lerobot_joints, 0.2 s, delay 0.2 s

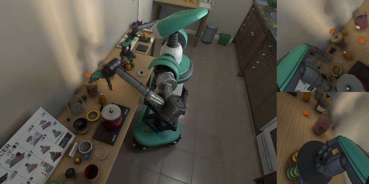R joints 112 77 -116 116 108 -46 -31, 441 -222 152, -1 1 -100, 50 87 1, 22, tips 16 28 124, 23 65 125, 5 65 125, -10 43 56, -22 42 51. L joints 77 115 -46 124 115 -70 -5, 345 391 355, 0 0 -100, -94 34 0, 96, tips 15 12 123, 21 -106 124, 4 -106 125, -13 -107 122, -28 -104 102. Torso joints 269. Base. Camera -7 931 996, 17 -64 -75, -95 -31 6
{"right_j1.pos": 112.2, "right_j2.pos": 76.6, "right_j3.pos": -115.5, "right_j4.pos": 115.7, "right_j5.pos": 108.1, "right_j6.pos": -46.3, "right_j7.pos": -30.5, "right_grip.pos": 23, "right_thumb_x.pos": 15.5, "right_thumb_y.pos": 28.0, "right_thumb_z.pos": 123.6, "right_index_x.pos": 23.4, "right_index_y.pos": 65.3, "right_index_z.pos": 125.2, "right_middle_x.pos": 5.5, "right_middle_y.pos": 64.7, "right_middle_z.pos": 124.7, "right_ring_x.pos": -10.1, "right_ring_y.pos": 43.5, "right_ring_z.pos": 55.6, "right_little_x.pos": -22.1, "right_little_y.pos": 42.1, "right_little_z.pos": 51.0, "left_j1.pos": 77.2, "left_j2.pos": 115.1, "left_j3.pos": -46.3, "left_j4.pos": 123.6, "left_j5.pos": 115.4, "left_j6.pos": -70.5, "left_j7.pos": -4.9, "left_grip.pos": 100, "left_thumb_x.pos": 15.1, "left_thumb_y.pos": 12.1, "left_thumb_z.pos": 123.0, "left_index_x.pos": 21.1, "left_index_y.pos": -105.7, "left_index_z.pos": 124.2, "left_middle_x.pos": 3.7, "left_middle_y.pos": -105.8, "left_middle_z.pos": 125.3, "left_ring_x.pos": -12.5, "left_ring_y.pos": -106.9, "left_ring_z.pos": 121.6, "left_little_x.pos": -28.1, "left_little_y.pos": -104.4, "left_little_z.pos": 102.2, "t1.pos": 269.1, "forward.pos": 0.0, "left.pos": 0.0, "turn_left.pos": 0.0}

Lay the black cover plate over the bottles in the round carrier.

{"right_j1.pos": 111.9, "right_j2.pos": 76.4, "right_j3.pos": -115.6, "right_j4.pos": 115.4, "right_j5.pos": 108.1, "right_j6.pos": -46.1, "right_j7.pos": -30.9, "right_grip.pos": 7, "right_thumb_x.pos": 16.8, "right_thumb_y.pos": 42.2, "right_thumb_z.pos": 119.8, "right_index_x.pos": 22.4, "right_index_y.pos": 57.5, "right_index_z.pos": 123.1, "right_middle_x.pos": 5.5, "right_middle_y.pos": 57.6, "right_middle_z.pos": 121.9, "right_ring_x.pos": -10.2, "right_ring_y.pos": 43.7, "right_ring_z.pos": 55.4, "right_little_x.pos": -21.6, "right_little_y.pos": 41.7, "right_little_z.pos": 51.0, "left_j1.pos": 77.1, "left_j2.pos": 115.1, "left_j3.pos": -46.3, "left_j4.pos": 123.7, "left_j5.pos": 115.4, "left_j6.pos": -70.5, "left_j7.pos": -4.9, "left_grip.pos": 100, "left_thumb_x.pos": 15.1, "left_thumb_y.pos": 12.0, "left_thumb_z.pos": 123.1, "left_index_x.pos": 21.1, "left_index_y.pos": -105.7, "left_index_z.pos": 124.2, "left_middle_x.pos": 3.6, "left_middle_y.pos": -106.1, "left_middle_z.pos": 125.7, "left_ring_x.pos": -12.5, "left_ring_y.pos": -106.9, "left_ring_z.pos": 121.6, "left_little_x.pos": -28.1, "left_little_y.pos": -104.4, "left_little_z.pos": 102.2, "t1.pos": 269.1, "forward.pos": 0.0, "left.pos": 0.1, "turn_left.pos": 0.0}
